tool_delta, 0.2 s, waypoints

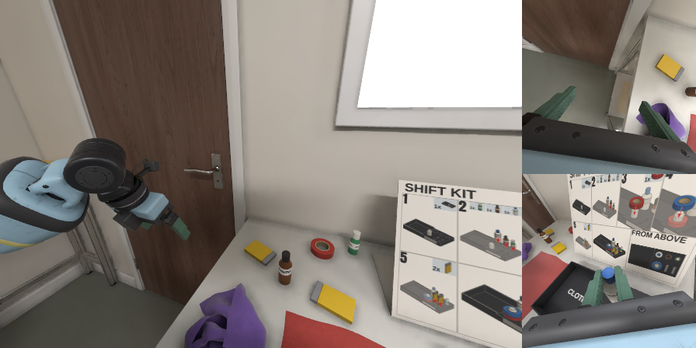R 521 262 52, -25 50 83, 96 0 29, 20. L -237 273 356, 13 91 40, 95 0 -32, 110. Base. Head 19 20. Camera 423, 0 34 94, 100 0 0

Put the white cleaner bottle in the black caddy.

R494501503500501500480 L500500500500500500500 B500500500
